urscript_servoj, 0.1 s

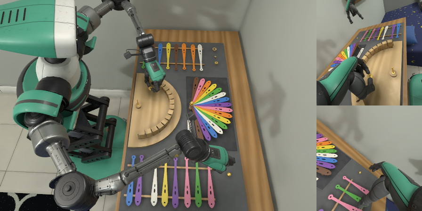R joints 110 58 -86 86 77 -68 28, 647 -311 984, -1 0 -100, 100 3 -1, 96, tips 15 -12 123, 23 106 124, 6 106 125, -10 40 66, -21 39 60. L joints 105 62 -94 130 88 -49 23, 411 55 900, -16 -14 -98, -65 76 -1, 4, tips 18 -32 107, 18 -59 109, 7 -44 67, -10 -41 60, -22 -40 55. Torso joints 177. Base. Camera 476 -571 1768, -3 52 -85, 100 4 -1
servoj([1.9277, 1.0168, -1.5078, 1.4974, 1.3431, -1.1910, 0.4885]) # right
rq_move(0) # right
set_thumb([0.015, -0.012, 0.123]) # right
set_index([0.023, 0.106, 0.124]) # right
set_middle([0.006, 0.106, 0.125]) # right
set_ring([-0.010, 0.040, 0.066]) # right
set_little([-0.021, 0.039, 0.060]) # right
servoj([1.8357, 1.0793, -1.6324, 2.2637, 1.5423, -0.8625, 0.4034]) # left
rq_move(244) # left
set_thumb([0.018, -0.032, 0.107]) # left
set_index([0.018, -0.059, 0.109]) # left
set_middle([0.007, -0.044, 0.067]) # left
set_ring([-0.010, -0.041, 0.060]) # left
set_little([-0.022, -0.040, 0.055]) # left
set_torso([0.177])
set_base([0.000, 0.000, 0.0000])

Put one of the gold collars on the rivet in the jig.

servoj([1.8227, 1.0032, -1.6194, 2.3202, 1.5467, -0.8671, 0.4023]) # left
rq_move(255) # left
set_thumb([0.018, -0.034, 0.106]) # left
set_index([0.019, -0.055, 0.107]) # left
set_little([-0.021, -0.040, 0.054]) # left
set_base([0.000, 0.000, 0.0001])
